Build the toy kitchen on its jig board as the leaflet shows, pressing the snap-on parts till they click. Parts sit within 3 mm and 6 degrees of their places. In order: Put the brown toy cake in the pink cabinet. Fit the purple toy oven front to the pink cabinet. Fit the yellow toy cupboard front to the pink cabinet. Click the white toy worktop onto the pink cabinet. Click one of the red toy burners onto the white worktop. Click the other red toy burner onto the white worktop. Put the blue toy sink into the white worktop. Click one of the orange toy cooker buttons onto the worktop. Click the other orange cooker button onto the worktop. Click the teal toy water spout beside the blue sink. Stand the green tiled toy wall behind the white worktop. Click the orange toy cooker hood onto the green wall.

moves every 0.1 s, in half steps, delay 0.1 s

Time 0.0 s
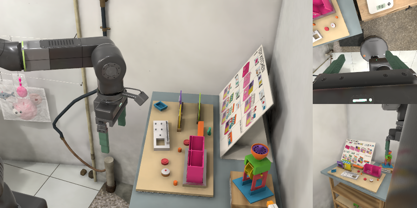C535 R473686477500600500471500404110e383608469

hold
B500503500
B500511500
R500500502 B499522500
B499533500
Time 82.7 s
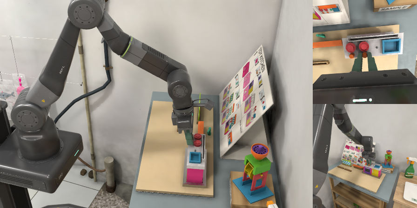C535 R532739534519598498490500401013e458625549

R504510501
R504514501
hold
hold
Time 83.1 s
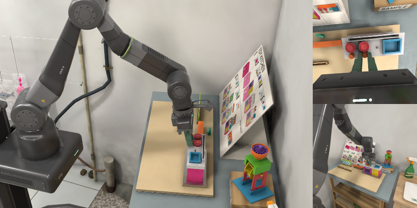C535 R532739534520598498490500401013e459625549

R504508501
R504504501500500500510
R504502501500500500506
hold
hold
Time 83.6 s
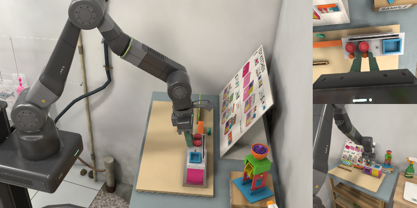C535 R532739534520598498490500401021e458625549

hold
hold
R504480501
R505456503498498500496
R509440512498490502500
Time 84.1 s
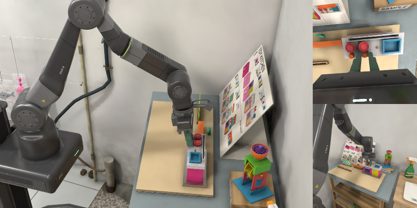C535 R532738534520598498490500401019e457625549

R518442525499480504500
R525474535497470505500
R526508541497464505500
R527526545497464507500
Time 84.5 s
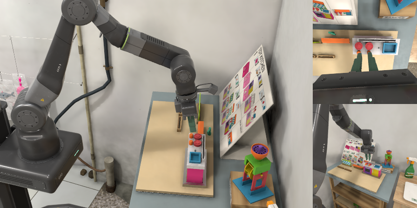C535 R534727538518598499504499400015e454623551

R529528545497464507500
R529528545497462505500
R527528545497462505500
R526528543497462505500
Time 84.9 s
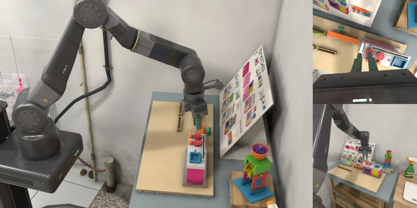C535 R539732548513599502532497405015e461627554

R528528543497462505500
R528528543497464505500
R526528543495464507500
R527528545495462507500
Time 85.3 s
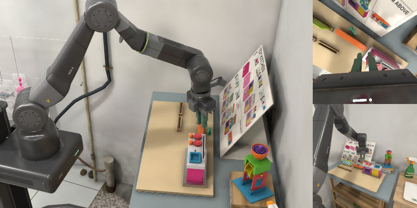C535 R544738557509600502557497418015e468633559

R528528543497462505500
R528528543497464505500
R526530543497464505500
R526532541497464505500
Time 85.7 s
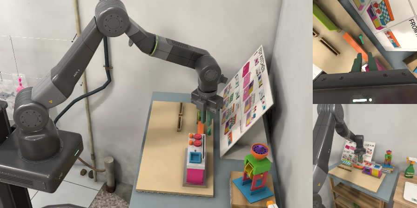C535 R549743566504600501578498437015e475640564

R525534535497468505500
R520536526499476504500
R514538517500486502500
R508526508500494500500
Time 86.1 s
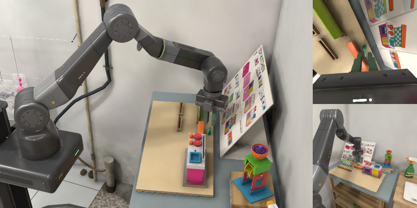C535 R554750574500600500590500457015e481647569

R505510503
hold
hold
R504518501
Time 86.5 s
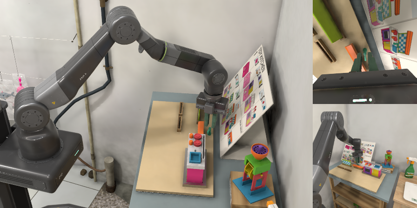C535 R554753575500600500592500460015e482649570

R504534501500502500500
R504538501
R504530501
R504518501
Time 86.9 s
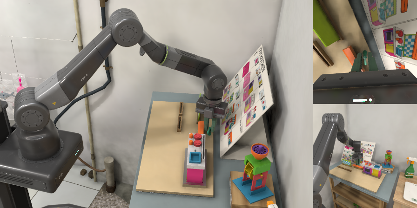C535 R554759575500600500591500459015e484651570

hold
hold
R504504499500500502485
hold
hold
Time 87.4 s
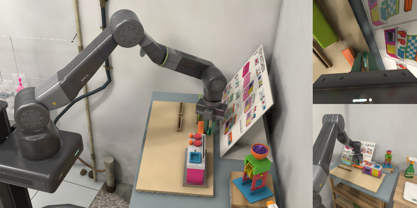C535 R554760575500600500591500459015e484652570

hold
hold
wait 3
R504480501
R504454501
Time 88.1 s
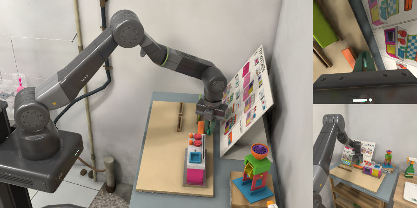C535 R554760574500600500591500459008e484652570

R503430497
R502416489500498500500
R492416465500494500500
R482428440500490500500
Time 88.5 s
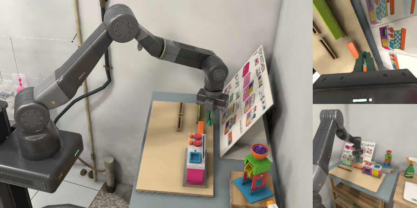C535 R554746574500600500592500460008e479646568

R475446419500484502500
R471462408498482502500
R470470404498482500500
R468472407498482500500
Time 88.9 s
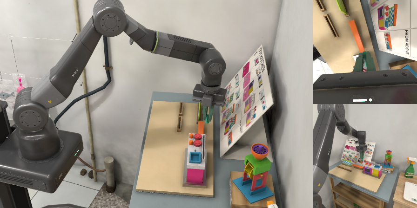C535 R548733557500600500595500470008e472636559

R468476405500482502500
R470484404500482502500
R471502410498484500500
R476520423498486500500
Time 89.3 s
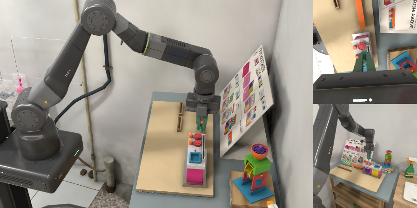C535 R540727536500600501599500483008e466630549

R487534452
R497540480498496500500
R503528497
R504510501
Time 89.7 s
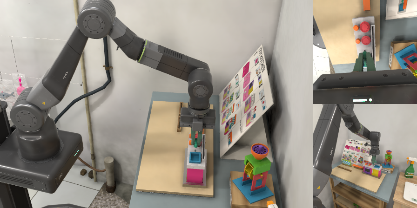C535 R536733524500600500600500490008e466631544

hold
hold
hold
R504508501
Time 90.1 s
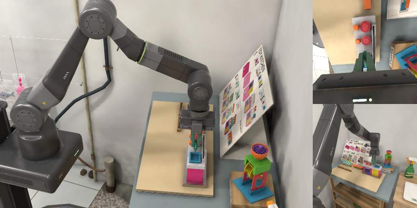C535 R535734524500600500600500490008e466631544

R504512501
R504514501
R504512501
R504510501
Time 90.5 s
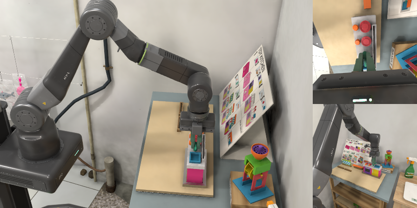C535 R535736524500600500600500490008e467631544

R504512501
R504512501
R504512501
R504514501
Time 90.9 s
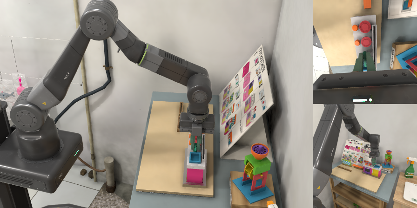C535 R535737524500600500600500490008e467632544

hold
hold
R504508501
R504504501500500502510
R504502501500500502509
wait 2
